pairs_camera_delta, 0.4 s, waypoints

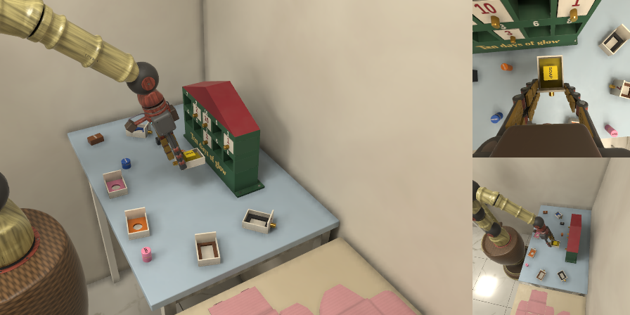R -172 0 1272, 23 72 66, 46 51 -72, 55. Base. Camera 881, 1 -81 -59

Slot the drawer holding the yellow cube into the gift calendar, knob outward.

position x=-40 y=-80 z=+143 rotation rx=+0.8 ry=-2.5 rz=-1.3 grip=-3 | base forward=+0 left=+0 turn_left=+0.0
